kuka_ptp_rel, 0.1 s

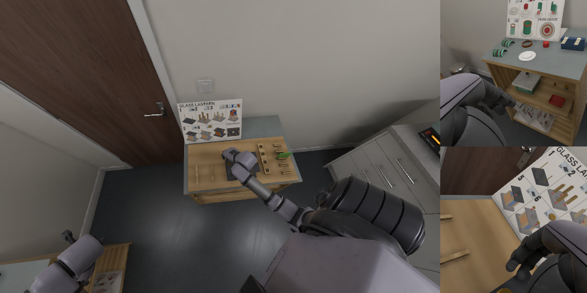R joints -15 6 108 -2 -56 14, 395 -320 1008, 0 0 -100, 99 -17 0, 45, tips 7 15 124, 23 76 125, 5 75 125, -11 40 66, -27 38 59. L joints 11 19 113 161 112 -82, 478 358 1158, 34 0 -94, 20 -98 7, 96, tips 15 12 123, 26 -105 124, 5 -106 125, -16 -106 122, -40 -102 103. Torso joints 728. Base. Camera 204 -47 1822, 32 -34 -88, -73 -69 0

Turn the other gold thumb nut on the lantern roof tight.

R: PTP_REL {A1 1.19, A2 -0.15, A3 -0.94, A4 -0.05, A5 -0.26, A6 -0.17}
R: GRIP(46.5)
R: SET_thumb({thumb_x 1.9, thumb_y -0.3, thumb_z 0.2})
L: PTP_REL {A1 -0.06, A2 -0.07, A3 0.05, A4 -0.05, A5 0.01, A6 -0.01}
SET_base({forward -0.3, left 0.2, turn_left 0.00})
